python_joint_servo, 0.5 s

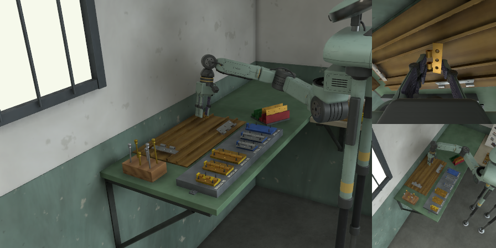R joints 45 91 -73 81 -82 97 -121, 812 -1 77, 3 24 -97, -35 -91 -24, 34. Torso joints 617. Base. Camera -169 1510 768, 54 -75 -38, -83 -56 -6
arm.servo_j([0.788, 1.584, -1.269, 1.413, -1.427, 1.699, -2.118])
arm.gripper.move(0.034)
torso.move(0.617)
base.move(0.000, 0.000, 0.000)

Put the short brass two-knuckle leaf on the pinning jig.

arm.servo_j([0.726, 1.580, -1.264, 1.742, -1.380, 1.656, -1.828])
arm.gripper.move(0.024)
